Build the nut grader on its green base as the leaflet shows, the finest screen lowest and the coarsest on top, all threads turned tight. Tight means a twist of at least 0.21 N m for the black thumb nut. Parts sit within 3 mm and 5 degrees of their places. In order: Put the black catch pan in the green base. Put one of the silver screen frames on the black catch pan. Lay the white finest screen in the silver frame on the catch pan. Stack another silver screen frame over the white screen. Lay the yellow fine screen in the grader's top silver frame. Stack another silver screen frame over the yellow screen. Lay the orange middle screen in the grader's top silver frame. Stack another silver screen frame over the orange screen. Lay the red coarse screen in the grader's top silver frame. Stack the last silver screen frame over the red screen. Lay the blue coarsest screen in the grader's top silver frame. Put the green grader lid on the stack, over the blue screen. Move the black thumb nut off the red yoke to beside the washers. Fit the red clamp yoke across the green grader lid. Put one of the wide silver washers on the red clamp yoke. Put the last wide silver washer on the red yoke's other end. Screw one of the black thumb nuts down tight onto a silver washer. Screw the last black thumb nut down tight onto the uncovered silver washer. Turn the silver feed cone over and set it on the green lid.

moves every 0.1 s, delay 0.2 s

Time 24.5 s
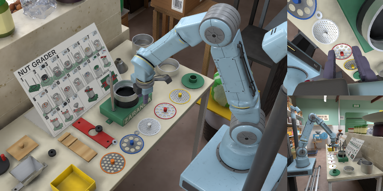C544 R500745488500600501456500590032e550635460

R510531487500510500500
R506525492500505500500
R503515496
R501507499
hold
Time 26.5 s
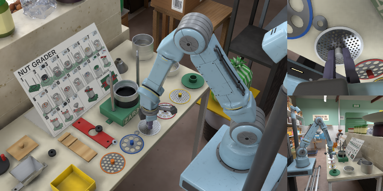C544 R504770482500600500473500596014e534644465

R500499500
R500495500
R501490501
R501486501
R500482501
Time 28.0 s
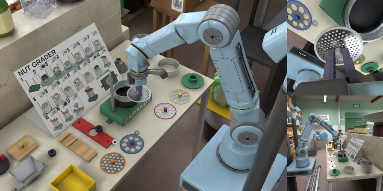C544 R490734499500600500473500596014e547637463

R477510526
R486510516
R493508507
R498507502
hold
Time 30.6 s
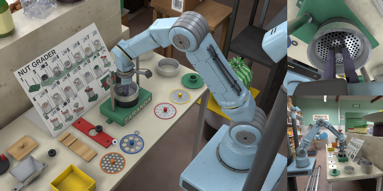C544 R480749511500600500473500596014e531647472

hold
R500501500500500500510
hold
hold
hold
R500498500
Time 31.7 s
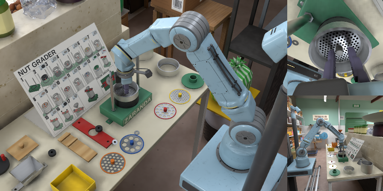C544 R480746510500600500474500596024e533645470

R527489479500497500500
R537493478500495500500
R543496484500493500500
R544500498500492500500
R542505514500492500500
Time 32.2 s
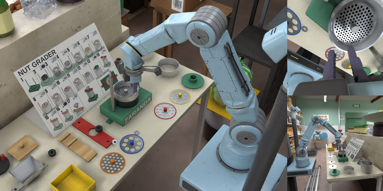C544 R493739501500600500468500595024e549636464

R537509529500492500500
R532510537500491500500
R529510542500491499500
R525510544500491499500
R522509546500490500500e496508525
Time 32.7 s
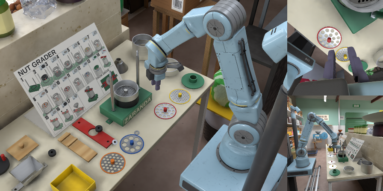C544 R514742513500600500453500588024e555635471

R521508547501490500500e496509526
R520509547501490500500e498511530
R519510548500491500500e499513533
R519512546500493500500e499514533
R520513545500495500500e500516533
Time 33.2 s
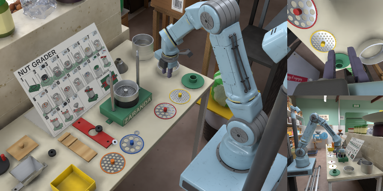C544 R526747538500600500437500578024e554641487

R519515544501497500500
R517515539
R513513528
R508509516
R503504507
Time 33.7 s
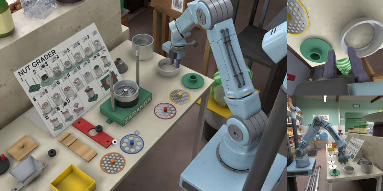C544 R537755561500600500432500574024e555649504

hold
hold
R498507498
R496515496
R495519496
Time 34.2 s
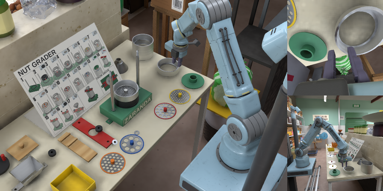C544 R538757564500600501432500574024e555651506

R497519498500500500487
R498517500
R498512501
R499506501
hold
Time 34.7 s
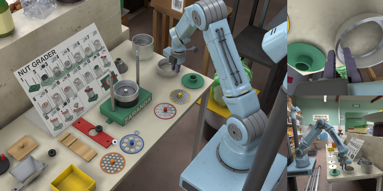C544 R536767563500600500432500574011e552655510

R500500500
R500500500500500500489
hold
R500500500
hold
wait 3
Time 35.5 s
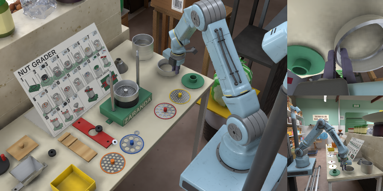C544 R536767563500600500432500574004e552655510

hold
R500499500
R500493499
R498486495
R495478483
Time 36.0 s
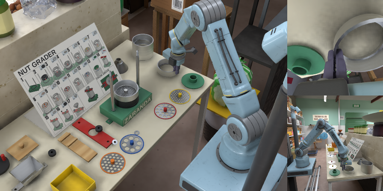C544 R536767563500600500432500574002e552655510

R491474470
R489472459
R488474454e503476459
R488476451e505477458
R488477449e509479460
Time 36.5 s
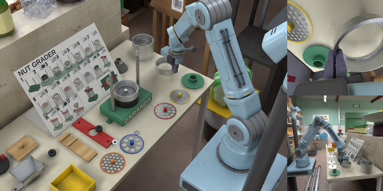C544 R532754549500600501432500574002e554643493

R488478449e512482461
R486480450
R483480450
R480479452
R475479455
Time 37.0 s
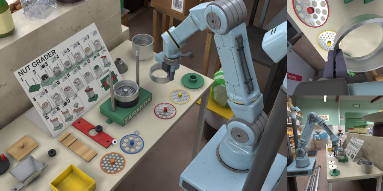C544 R524742521500600501432499574002e560634472

R471480458499499500500
R464483466
R458487476
R452495493
R452502507
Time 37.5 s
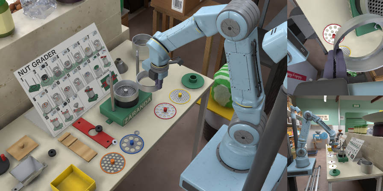C544 R507732499500600500432500573002e561632463

R462507512
R476508511
R489506507
hold
R501501500
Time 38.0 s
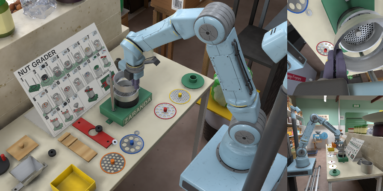C544 R488734503501600500432500573002e547638468

hold
R500500501
hold
hold
hold
R500501500
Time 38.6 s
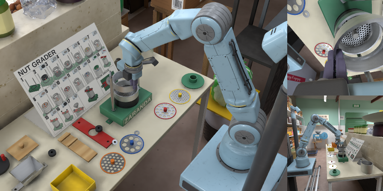C544 R488735503500600500432500573002e546638468

R500503500
R500505500
R501505501
R501505501
R500505501
R499505500
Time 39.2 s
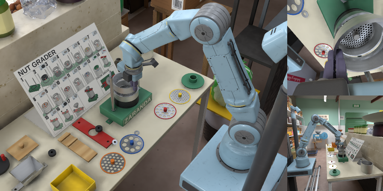C544 R488737503500600500432500573002e545639469

R500505500
R500505500
R500506500
R500505500
R500503500
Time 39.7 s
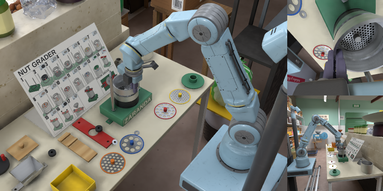C544 R488740503500600500432500573002e544639470

R500502499
R500502499
R500502500
hold
R500500500
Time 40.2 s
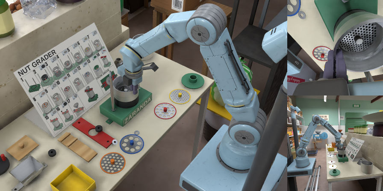C544 R488742503500600500432500573002e543640470

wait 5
R500500500500500500510
R500500500500500500507
hold
hold
hold
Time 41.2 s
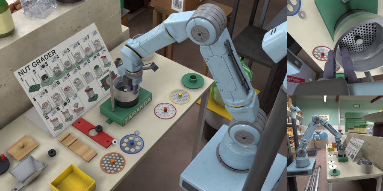C544 R488742503500600500432500573013e543640470

R501494500
R502487499
R506481498
R511478498500501500519
R527482499500504500500
R543491501500507500500
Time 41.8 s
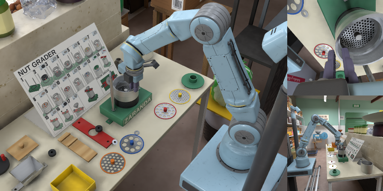C544 R490735503500600500432500573013e549637467

R550504508500511500500
R549516515500514500500
R545524521499515500500
R542527525500516500500
R541528528500516500500
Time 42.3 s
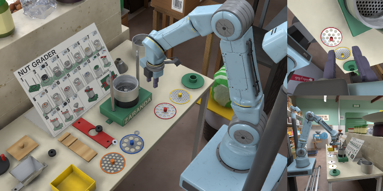C544 R513736507500600500447500585032e561632467

R540528527500515500500
R539530526500512500500
R535532524501508500500
R525530518501504499500
R514523510
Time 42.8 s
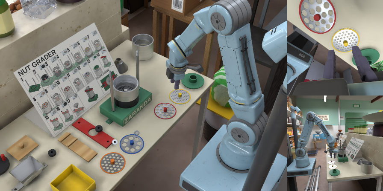C544 R535752520499600500471500596032e559636479

R505513504500500500500
hold
hold
hold
R497506500
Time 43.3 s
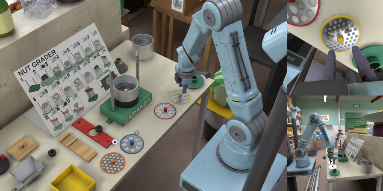C544 R541761524500600500473500596032e557639486

R495512500
R494516501
R495517502500500500490
R497514502
R498509503
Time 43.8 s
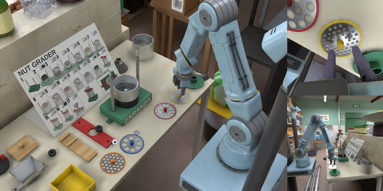C544 R539766525500600500473500596032e553643491

R499504502
hold
hold
R500500499500500500478
hold
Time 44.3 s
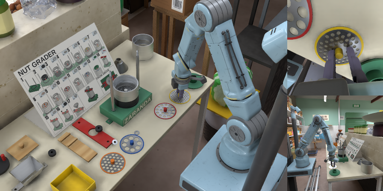C544 R538770526500600500473500596022e552644493

R500500500
hold
R500499500
R500494500
R499486499
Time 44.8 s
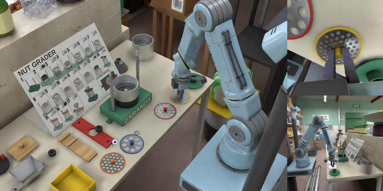C544 R538770525500600500473500596014e552644493

R494476496
R487467492e506485468
R480462488e506484464
R474460484
R472461482
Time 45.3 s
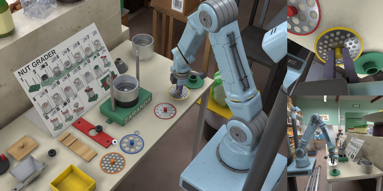C544 R534758523500600500473500596014e555638480

R471461482
R471461483
R471461483
R470462483
R467464483
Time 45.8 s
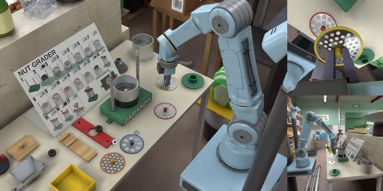C544 R519736514500600501473499596014e562632466

R463468485
R459474489
R456488496
R454502502
R457517507
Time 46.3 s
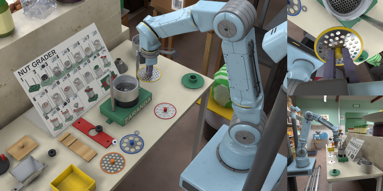C544 R498719507500600501473499596014e557633464

R464525510
R476525509
R488521505
R497514502
R500509501
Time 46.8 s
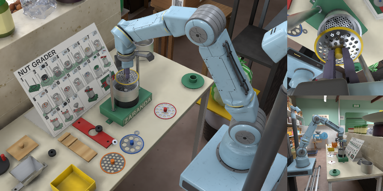C544 R480729511501600500473500596014e540641470

hold
hold
R500500500
hold
hold
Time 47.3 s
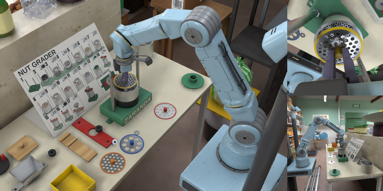C544 R479732511500600500473500596014e539642470

R500502500
R500504500
R500506500
R500506500
R500505500
R500505500
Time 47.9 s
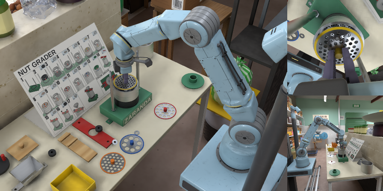C544 R479735511500600500473500596014e538643471

R500505500e496502498
R500505500
R500505500
R500506500
R500506500
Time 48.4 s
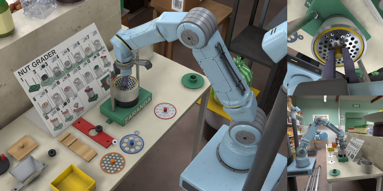C544 R479737511500600500473500596014e537643471

R500505500
R500505501
R500505500
R500505500
R500505500
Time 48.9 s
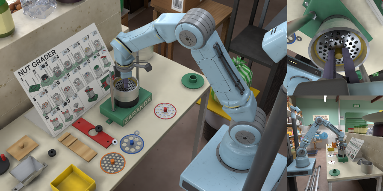C544 R479741511500600500473500596014e535644471

R500506500
hold
hold
R500501500500500500510
hold
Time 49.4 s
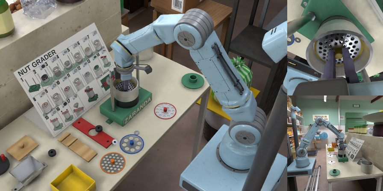C544 R479743511500600500473500596014e535645472

hold
hold
hold
R501496499
R501490498
R500481499
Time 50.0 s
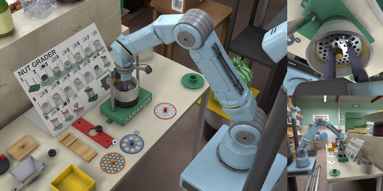C544 R479743511500600500473500596024e535645471

R500473502
R499469514500499500500
R498469529500498500500
R498474541500496500500
R501479547500494500500
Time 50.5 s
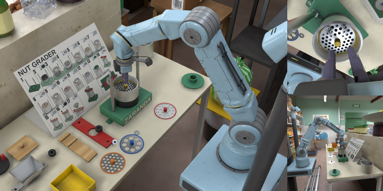C544 R479730515500600501472499596024e539642472

R505487550500492500500
R510497552500491500500
R515506550500490500500
R519512548500489500500
R521514547500489500500
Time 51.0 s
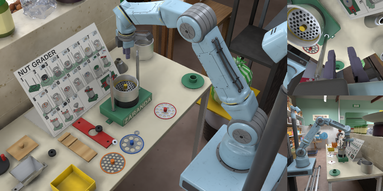C544 R483723541500600500459500591024e538648487

R522514547500489500500e502515529
R522514547500489501500e503517529
R522514547500489501500
R522514548501490500500
R522515546501493500500
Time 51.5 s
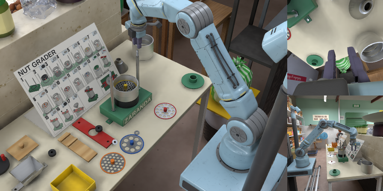C544 R495730567500600500441500581024e540657504

R521518544500495500500
R521520543500497500500
R517518535
R512514524
R505509512
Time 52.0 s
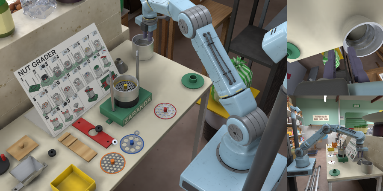C544 R507740591500600500432500574024e544671521

hold
hold
hold
R497507497
R494514495
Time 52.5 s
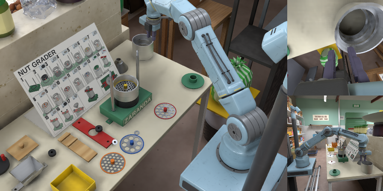C544 R509743595500600500433500574024e544674524

R493519494
R495520496500500500487
R496517499
R497512501
R499507501
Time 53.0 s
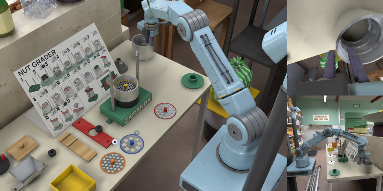C544 R506751593500600500432500574018e542676524

hold
hold
R500499500500500500489
hold
hold
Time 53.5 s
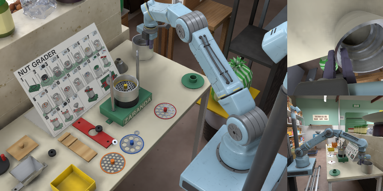C544 R506754594500600500433500574011e542677524

hold
hold
hold
R500499500
R500494500
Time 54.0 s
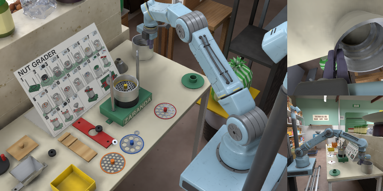C544 R506754594500600500433500574003e542677524

R499488499
R496484491
R491482481
R485479469
R482477460
